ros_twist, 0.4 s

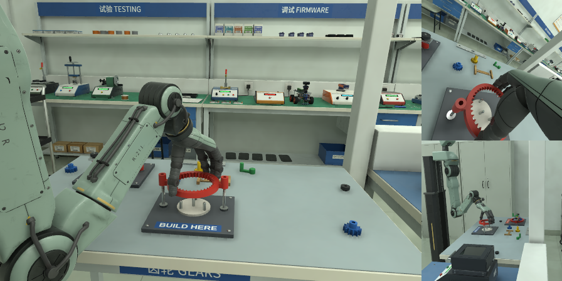R 459 -198 92, 2 0 -100, 86 -51 2, 115, tips 20 -18 145, 27 130 147, 6 130 148, -16 124 146. Base. Camera -249 -301 415, 96 8 -29, 8 -100 2

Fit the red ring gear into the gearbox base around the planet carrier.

twist: {linear: {x: 0.002, y: -0.001, z: -0.020}, angular: {x: 0.00, y: 0.00, z: 0.00}}
gripper: {position: 0.114}
thumb: {thumb_x: 0.000, thumb_y: 0.000, thumb_z: 0.000}
index: {index_x: 0.000, index_y: 0.000, index_z: 0.000}
middle: {middle_x: 0.000, middle_y: 0.000, middle_z: 0.000}
ring: {ring_x: 0.000, ring_y: 0.000, ring_z: 0.000}
cmd_vel: {linear: {x: 0.000, y: 0.000}, angular: {z: 0.000}}
